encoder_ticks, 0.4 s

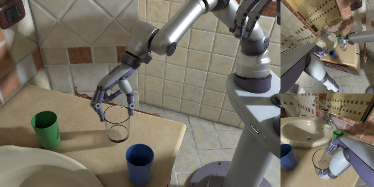R joints -29 50 70 -26 26 51, 676 80 992, -1 47 -88, 100 0 -1, 69, tips 16 8 137, 27 95 138, 6 92 138, -11 28 72. L joints -54 -2 83 -44 92 51, 347 183 1297, 0 0 -100, -99 -14 0, 106, tips 17 12 136, 28 -115 137, 6 -116 138, -18 -116 134. Camera 762 684 1592, -20 -73 -65, -97 25 1
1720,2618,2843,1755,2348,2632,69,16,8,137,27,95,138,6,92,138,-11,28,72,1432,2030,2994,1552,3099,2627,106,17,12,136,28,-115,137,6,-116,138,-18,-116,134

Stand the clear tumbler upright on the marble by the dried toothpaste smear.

1727,2613,2862,1750,2331,2634,54,19,29,135,26,82,138,5,83,136,-11,28,71,1432,2030,2994,1552,3100,2628,106,17,12,136,28,-115,137,6,-116,138,-18,-116,134
